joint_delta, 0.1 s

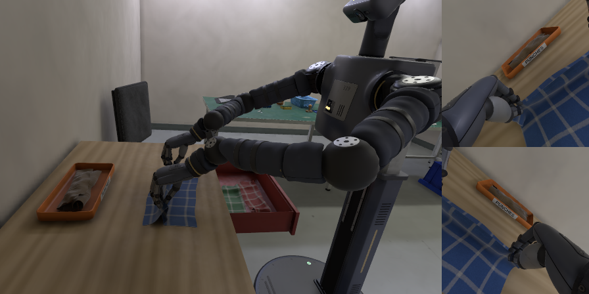R joints 58 30 -76 92 18 -65 68, 643 -99 861, 21 1 -98, 98 2 21, 0, tips 15 39 125, 21 52 126, 4 53 127, -13 47 122, -28 49 109. L joints 71 34 -92 87 29 -48 68, 665 117 861, 20 -3 -98, -96 17 -20, 0, tips 15 -38 125, 22 -52 126, 3 -48 126, -12 -47 122, -28 -49 109. Torso joints 698. Base. Camera 650 769 1279, -19 -91 -36, -98 17 9

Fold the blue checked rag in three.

R486512500532464493523500t502519493i499490496m500494497r500500500l500501500 L485518507537453490530500t501482493i499510496m501504498r500500500l500500500 B500500500
